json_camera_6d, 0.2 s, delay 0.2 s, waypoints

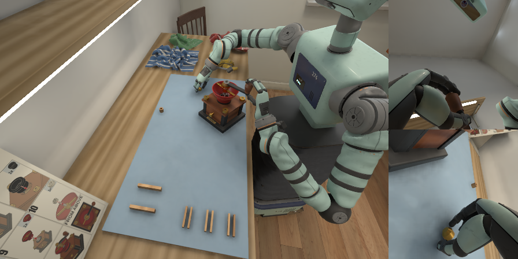R 29 -201 927, -14 47 87, -74 54 -41, 18, tips 13 18 105, 13 60 106, 5 37 62. L 187 -141 642, -39 -64 66, 7 70 71, 34, tips 13 -13 105, 20 -58 105, 5 -63 106. Camera 594, 0 -66 -76
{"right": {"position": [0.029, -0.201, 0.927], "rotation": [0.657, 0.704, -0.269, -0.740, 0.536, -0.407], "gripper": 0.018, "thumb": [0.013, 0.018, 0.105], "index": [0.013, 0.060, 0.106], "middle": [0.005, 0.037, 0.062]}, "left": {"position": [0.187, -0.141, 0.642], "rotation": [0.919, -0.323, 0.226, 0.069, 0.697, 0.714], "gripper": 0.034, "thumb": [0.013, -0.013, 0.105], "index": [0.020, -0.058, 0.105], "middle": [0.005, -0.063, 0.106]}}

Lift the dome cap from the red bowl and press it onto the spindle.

{"right": {"position": [0.030, -0.199, 0.927], "rotation": [0.574, 0.817, -0.061, -0.757, 0.500, -0.420], "gripper": 0.018, "thumb": [0.013, 0.019, 0.105], "index": [0.013, 0.061, 0.106], "middle": [0.005, 0.037, 0.062]}, "left": {"position": [0.188, -0.141, 0.642], "rotation": [0.920, -0.316, 0.233, 0.060, 0.699, 0.712], "gripper": 0.020, "thumb": [0.013, -0.026, 0.103], "index": [0.020, -0.053, 0.103], "middle": [0.006, -0.056, 0.105]}}
